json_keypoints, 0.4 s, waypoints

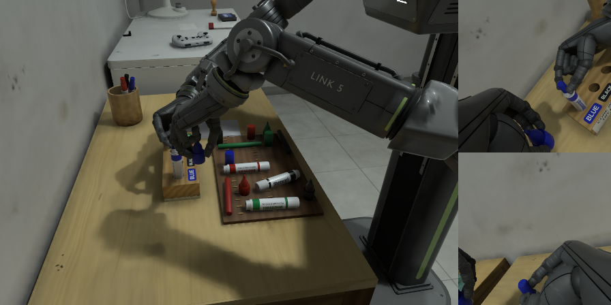R 575 118 866, -10 92 -37, 99 11 -1, 3, tips 13 28 105, 13 49 106, 6 38 53, -9 36 47, -18 35 42. L 535 202 895, 0 0 -100, -97 26 0, 15, tips 12 -24 104, 20 -52 105, 5 -52 105, -8 -36 47, -18 -35 43. Base. Camera 555 682 1195, -13 -83 -54, -99 16 -1
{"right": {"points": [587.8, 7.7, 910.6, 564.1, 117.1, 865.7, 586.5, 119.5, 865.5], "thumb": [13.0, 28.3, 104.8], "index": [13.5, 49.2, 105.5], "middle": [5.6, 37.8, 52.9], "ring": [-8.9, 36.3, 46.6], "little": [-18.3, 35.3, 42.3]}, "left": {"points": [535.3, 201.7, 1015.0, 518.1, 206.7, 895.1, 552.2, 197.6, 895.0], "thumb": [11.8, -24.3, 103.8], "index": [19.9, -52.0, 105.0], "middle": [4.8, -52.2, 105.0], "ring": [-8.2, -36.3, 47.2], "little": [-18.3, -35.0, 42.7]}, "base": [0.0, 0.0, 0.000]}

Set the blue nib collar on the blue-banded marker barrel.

{"right": {"points": [587.4, 7.7, 912.3, 565.1, 117.1, 867.3, 585.0, 119.3, 867.2], "thumb": [13.7, 37.8, 102.2], "index": [14.9, 39.6, 102.4], "middle": [5.5, 37.9, 52.9], "ring": [-9.1, 36.5, 46.3], "little": [-17.7, 34.5, 42.8]}, "left": {"points": [535.2, 201.8, 1015.1, 525.3, 204.9, 895.1, 544.8, 199.6, 895.1], "thumb": [12.6, -35.2, 101.0], "index": [18.9, -45.8, 103.4], "middle": [5.4, -46.7, 102.9], "ring": [-8.4, -35.6, 46.8], "little": [-17.8, -34.2, 43.4]}}
